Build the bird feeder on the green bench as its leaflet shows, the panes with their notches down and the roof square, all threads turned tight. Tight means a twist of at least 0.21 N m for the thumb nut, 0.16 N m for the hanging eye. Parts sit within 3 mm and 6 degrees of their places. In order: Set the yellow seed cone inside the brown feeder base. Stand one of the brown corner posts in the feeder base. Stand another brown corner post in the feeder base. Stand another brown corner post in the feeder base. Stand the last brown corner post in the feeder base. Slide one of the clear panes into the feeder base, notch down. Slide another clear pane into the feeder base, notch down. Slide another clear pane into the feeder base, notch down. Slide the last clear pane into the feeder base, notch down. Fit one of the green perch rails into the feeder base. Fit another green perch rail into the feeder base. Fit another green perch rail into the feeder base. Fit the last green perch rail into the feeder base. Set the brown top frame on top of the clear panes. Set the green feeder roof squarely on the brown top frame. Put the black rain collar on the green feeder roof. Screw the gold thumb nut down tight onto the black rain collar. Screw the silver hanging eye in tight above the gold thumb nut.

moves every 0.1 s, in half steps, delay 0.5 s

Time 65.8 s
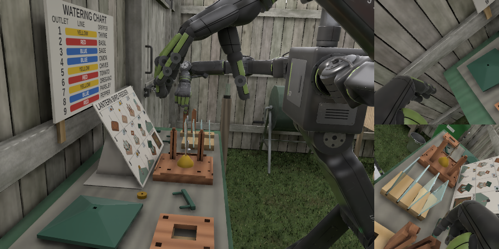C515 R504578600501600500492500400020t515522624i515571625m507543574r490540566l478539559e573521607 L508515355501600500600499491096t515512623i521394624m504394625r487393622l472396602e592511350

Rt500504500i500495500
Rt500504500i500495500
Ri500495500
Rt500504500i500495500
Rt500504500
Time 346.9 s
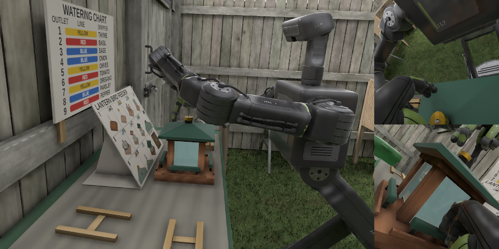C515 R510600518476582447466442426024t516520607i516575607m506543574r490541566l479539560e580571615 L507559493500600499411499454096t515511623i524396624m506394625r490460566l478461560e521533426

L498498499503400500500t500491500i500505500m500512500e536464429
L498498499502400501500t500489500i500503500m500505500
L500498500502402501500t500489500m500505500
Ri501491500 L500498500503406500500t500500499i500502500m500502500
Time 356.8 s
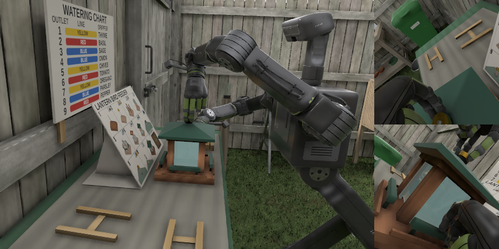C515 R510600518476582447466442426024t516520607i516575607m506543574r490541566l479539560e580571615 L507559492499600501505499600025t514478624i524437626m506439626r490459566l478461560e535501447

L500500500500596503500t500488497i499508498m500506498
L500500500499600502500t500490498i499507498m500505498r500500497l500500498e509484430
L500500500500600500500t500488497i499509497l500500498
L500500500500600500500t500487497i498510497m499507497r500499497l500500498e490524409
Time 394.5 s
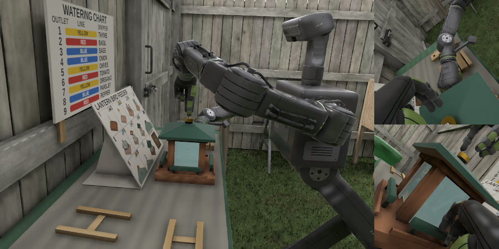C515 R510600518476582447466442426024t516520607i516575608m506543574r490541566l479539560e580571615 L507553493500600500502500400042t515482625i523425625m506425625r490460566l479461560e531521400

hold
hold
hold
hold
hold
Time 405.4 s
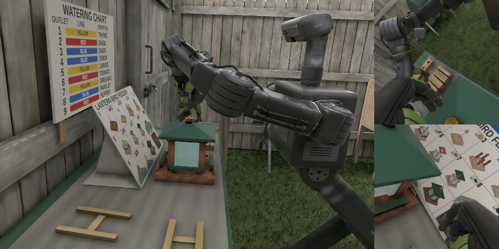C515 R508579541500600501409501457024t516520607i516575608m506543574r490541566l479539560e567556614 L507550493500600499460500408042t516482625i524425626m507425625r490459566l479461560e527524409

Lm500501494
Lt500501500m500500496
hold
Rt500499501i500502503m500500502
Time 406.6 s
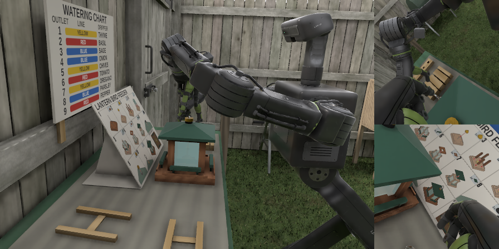C515 R508579541500600501409501458040t518511618i516587621m505546594r489538579l480537565e567556614 L507550493500600499460500408071t515512623i516395624m506457574r490459566l479461560e527524409

hold
hold
hold
hold
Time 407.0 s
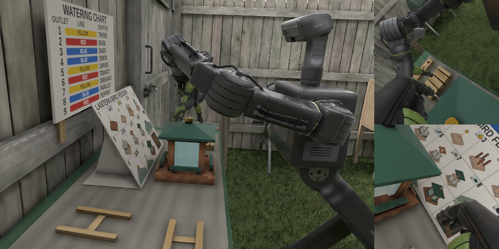C515 R508579541500600501409501457096t516489623i521604625m504603625r488602622l471597606e567556614 L507550493500600499460500408071t515512623i516395624m506457574r490459566l479461560e527524409

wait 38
R503520497t500517502i500484502m500489500r500489500l500492504 L500496466506494500500t500490501i499510501
R503544497t500518502i500483502m500488500r500488500l500491505 L498496431513486500500t500489501i499512501
R503548497t500515501i500486501m500489500r500488500l501492504 L497496407518480500500t500487500i500512500e540524403
R503538497t500511500i500489500m500489500r500488500l501493503 L498496399520478498500t500489495i500512490e551530399
R501522498t500512500i500490500m500488500r500488500l501491502 L498496399520478498500t500488488i501513483e557532407
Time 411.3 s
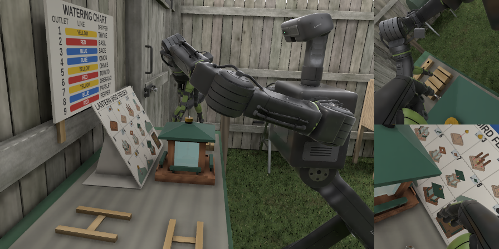C515 R508579541500600501409501458096t515487623i521605624m504607626r488607622l472604602e567556614 L507550493500600499460500408071t515512623i516395624m506457574r490459566l479461560e527524409

Rt500512500i500490500m500488500r500488500l500489502 L497498401520478498500t500489484i501510485e565532413
Rt500510500m500488500r500488500l500487500 L497504404520478498500t501491487i501503492e570536420
Rt500502500i500494500m500489500r500494500l500489500 L498512409521478497500i500504498e569540430
Rt500502500i500495500m500494500r500495500l500496500 L497530422523478498500t500497498e573538438
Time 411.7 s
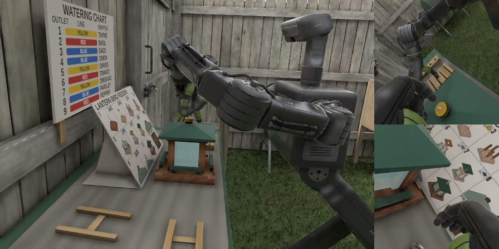C515 R508588541500600501410501457067t515507625i521586626m504592626r488591622l472594608e570559614 L506549476500599511472511405046t515496623i515413623m506457574r490459566l479461560e535529390

Rt501500500i500498500m500500499r500497500l500498500 L499548442521478500500e569540448
Rt501506499i500496499m500499499r500497500 L501568464520478498500t500496499i501505498m500500498r500500498l500500498e563542459
Rt500501500i500498500m500498500l500498500 L501580483517480499500t500499500i500501500m501500500r500501500l500499500
Rt500505499i500497499m500497500 L502588494517480499500i500499500m500500501l500500501
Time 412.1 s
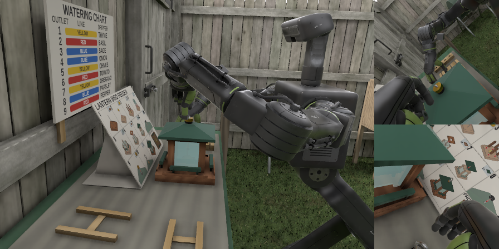C515 R508590541500600501409501458043t515519625i521576626m504578626r488577622l473579609e570559615 L505550458498597525487524404029t516484607i516422608m506457574r490459566l479461560e546535376

Rt500499500i500501500m500499500 L503586500517482499500m500500501r500500501l500500501
Ri500502500 L503586500516482500500
L504586501516482500500
L504578511513486500500
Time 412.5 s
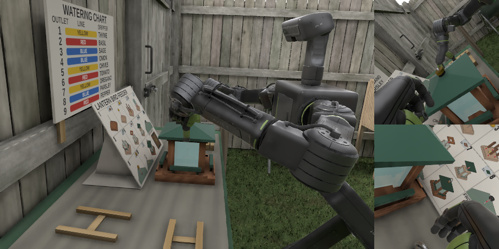C515 R508590541500600501409501458036t515522624i521571625m504574625r488573622l473575609e570559615 L504562448494592539503539408023t516480606i517428607m506456573r490460565l479461559e561543364

L504566524510490501500
L503548537506492500500e491516505
L504534542e479510509
L504522545
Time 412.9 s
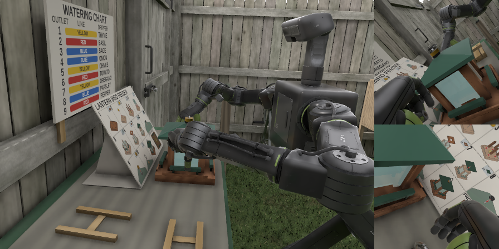C515 R508590541500600501409501458036t515521624i521572625m504572625r488573622l473574609e570559614 L504583448489586550517552416025t516481606i516426607m506457574r490460566l479461560e572552359

L505518541
L504510524
hold
L502498501
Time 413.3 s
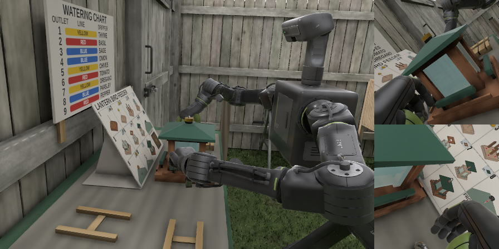C515 R508590541500600501409501458036t515521624i521572625m504572625r488573622l473574609e570559614 L505595455486583554522556420025t516481606i516426607m506457574r490460566l479461560e570556360

hold
hold
hold
R502498501
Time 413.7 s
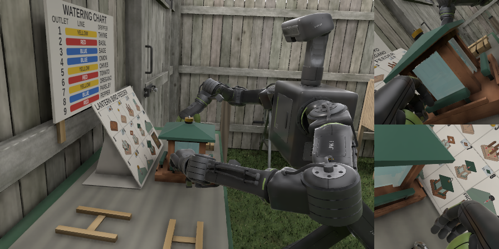C515 R508590541500600501409501458036t515521624i521572625m504572625r488573622l473574609e570559614 L505597460486583554522556420025t516481606i516426607m506457574r490460566l479461560e567558362

R502498504 L502498501
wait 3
R503522500
R503544500
R503552500499498502500
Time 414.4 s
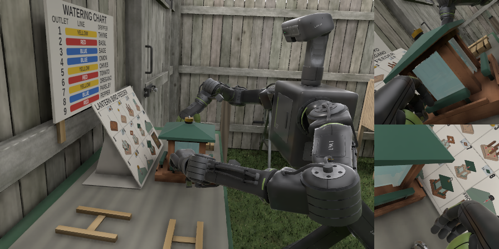C515 R508590542500600501409501458036t515521624i521572625m504572625r488573622l473574609e570559615 L505597461486583554522556420025t516481606i516426607m506457574r490460566l479461560e567558362

R503552500
R503546500
R502536501498500499500
R502520501
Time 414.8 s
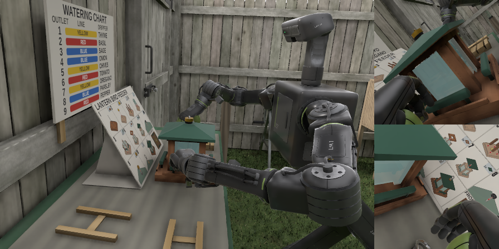C515 R508593542501600501409501458036t515521624i521572625m504572625r488573622l473574609e571560615 L505597461486583554522556420025t516481606i516426607m506457574r490460566l479461560e567558362

hold
hold
Rt500505500i500495500m500496500r500495500l500496500
hold
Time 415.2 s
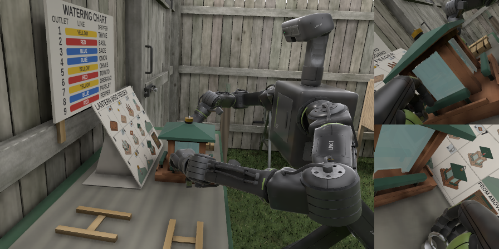C515 R508605541500600500410500457036t515521624i521572625m504572625r488573622l473574609e574564615 L505597461486583554522556420025t516481606i516426607m506457574r490460566l479461560e567558362

Ri500495500m500496500r500495500l500495500
Rt500504500i500495500m500496500r500495500l500495500
Ri500495500m500496500r500495500l500495500
Rt500504500i500495500m500496500r500495500l500495500
Rt500504500i500495500m500496500r500495500l500495500
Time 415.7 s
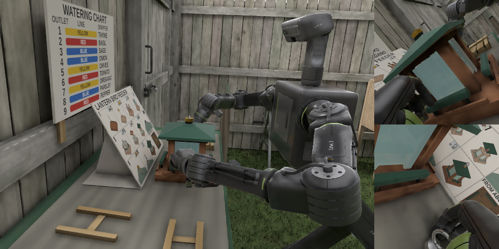C515 R508606542501600499410500457031t515524624i521569625m504570625r488570622l473572609e574564615 L505597461486583554522556420025t516481606i516426607m506457574r490460566l479461560e567558362

Rt500499500i500500499m500496500r500495500
Ri500501499m500496500r500495500l500500499
Rt500504499i500496499m500501500l500499500
Rt500510498i500494499m500501499
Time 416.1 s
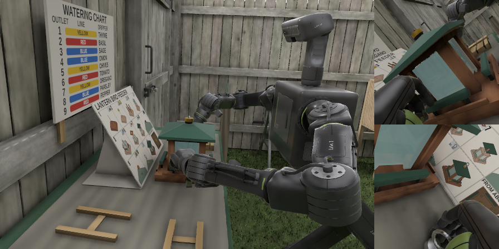C515 R508605542500600499410500457021t515528624i521564626m504565625r488564622l472566609e574564615 L505597461486583554522556420025t516481606i516426607m506457574r490460566l479461560e567558362

Rt500509498l501500500
Rt501509498m500498499l500498500
Ri499494499
Rl500499500
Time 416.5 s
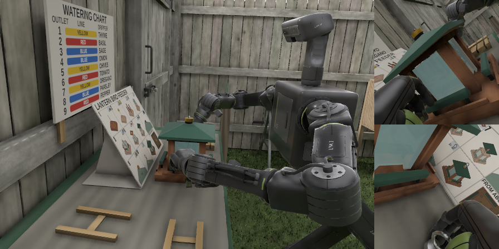C515 R508605542500600499410500457020t515527625i521563625m504561625r488558622l472563609e574564615 L505597461486583554522556420025t516481606i516426607m506457574r490460566l479461560e567558362

Rl500498500
Rt502509498
hold
Rt502510498i500493498l500498499
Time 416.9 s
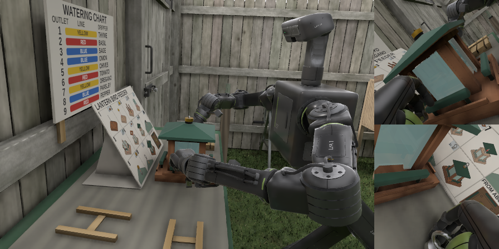C515 R508605542500600499410500457018t515530624i521562625m504563625r488556622l472563609e574564615 L505597461486583554522556420025t516481606i516426607m506457574r490460566l479461560e567558362

Rt502511497m500497499
Ri500492497
Rt502511497
Rl500501500
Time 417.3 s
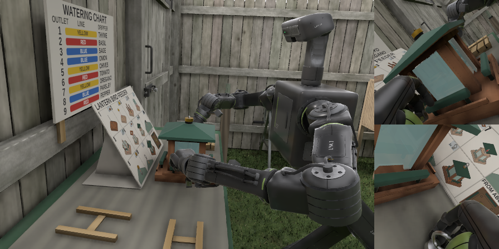C515 R508605542500600499410500457018t515530624i521562626m504563625r488556622l472561610e574564615 L505597461486583554522556420025t516481606i516426607m506457574r490460566l479461560e567558362

R503494500
R501472498
R501444498502498501500
R501416498502494501500
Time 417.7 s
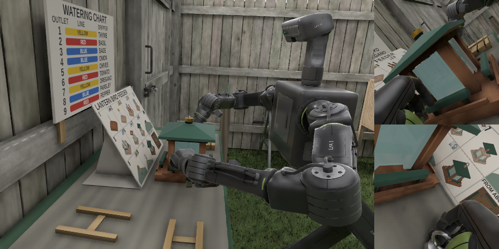C515 R508605542501600499410500457017t515530624i522561625m504562625r488556622l472560609e574564615 L505597461486583554522556420025t516481606i516426607m506457574r490460566l479461560e567558362

R501398498500492500500
R502388501500492500500
R502388501500490500500
R500390500500490500500e466460487
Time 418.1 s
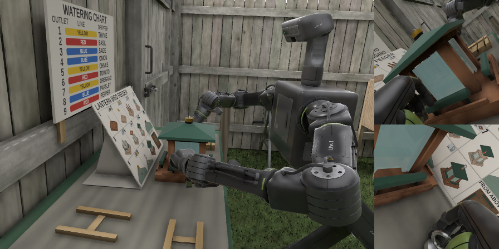C515 R508600542500600500410500456017t515530624i522562625m504562625r488556622l472561609e573562615 L505597461486583554522556420025t516481606i516426607m506457574r490460566l479461560e567558362

R501390498498488499500
R501392493500484500500
R502402486500476500500
R502424476500468500500
